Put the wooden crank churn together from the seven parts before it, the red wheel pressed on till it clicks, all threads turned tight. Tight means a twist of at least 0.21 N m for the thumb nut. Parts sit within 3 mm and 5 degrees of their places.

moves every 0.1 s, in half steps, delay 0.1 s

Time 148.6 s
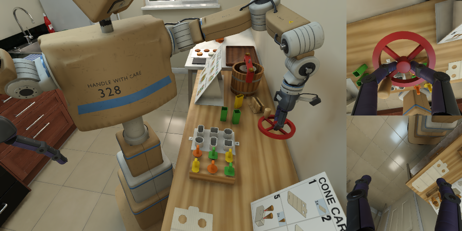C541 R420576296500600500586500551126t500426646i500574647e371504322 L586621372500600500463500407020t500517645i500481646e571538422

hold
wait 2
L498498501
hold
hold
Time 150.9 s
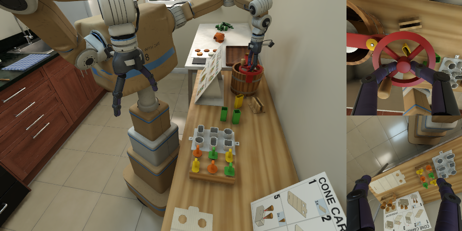C541 R470576360500600500561500579126t500426646i500574647e413504364 L597622491500600500500500400020t500517645i500481645e566538527

B475525529
B482520522
B488514515
B494506507
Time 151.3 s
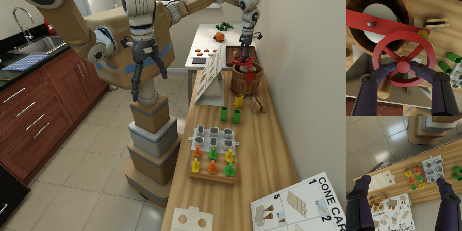C541 R477576376500600500555500584126t500426646i500574647e421504376 L593622517500600500507500400020t500517645i500481645e558538553

hold
hold
hold
hold
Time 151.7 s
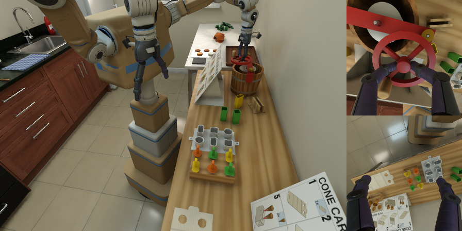C541 R478577376500600500554500584126t500426646i500574647e422504378 L593622518500600500508501400020t500517645i500481645e557538556

L511496493
R496498501 L529496478500502500500
L545496462
L550496458500502498500
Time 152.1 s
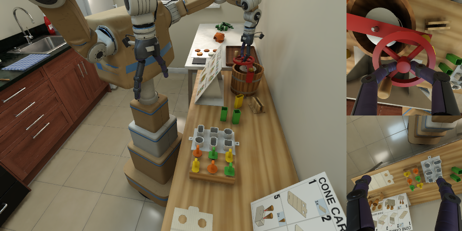C541 R478576377500600500554500584126t500426646i500574647e422504379 L597622516499600500507500400020t500517645i500481645e558539552

L545494464
L531496476
L513496490
hold
